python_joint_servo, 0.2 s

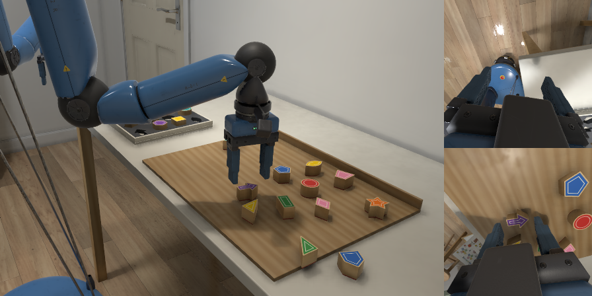R joints 42 1 109 0 -111 -109, 344 -452 65, 0 0 -100, 92 -39 0, 58. L joints 40 2 109 0 -111 20, 355 447 68, 0 0 -100, 87 -50 0, 94. Torso joints 710. Base. Camera -227 -974 462, 63 66 -41, 73 -68 2
right.servo_j([0.731, 0.022, 1.905, 0.000, -1.930, -1.902])
right.gripper.move(0.058)
left.servo_j([0.700, 0.035, 1.902, 0.001, -1.936, 0.352])
left.gripper.move(0.094)
torso.move(0.710)
base.move(0.000, 0.000, 0.000)

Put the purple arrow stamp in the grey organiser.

right.servo_j([0.730, 0.018, 1.890, -0.001, -1.910, -1.901])
